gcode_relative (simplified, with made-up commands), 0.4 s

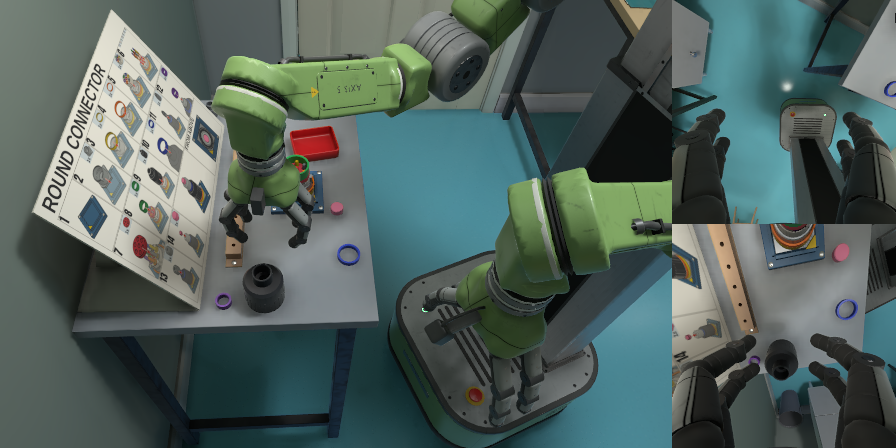R 557 -97 114, -1 -1 -100, -88 48 0, 60, tips 19 -38 147, 18 38 146, -18 38 147, -18 -38 146. L 404 201 176, 0 0 -100, 0 -100 0, 126, tips 18 74 147, 18 -74 147, -18 -74 147, -18 74 147. Base. Camera 667 343 749, -26 -52 -81, -92 40 4

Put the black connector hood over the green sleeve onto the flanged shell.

T1 G91 G1 X25.9 Y38.0 Z-17.4 A0.0 B0.0 C18.7 S60.4
T2 G91 G1 X-0.1 Y0.4 Z0.0
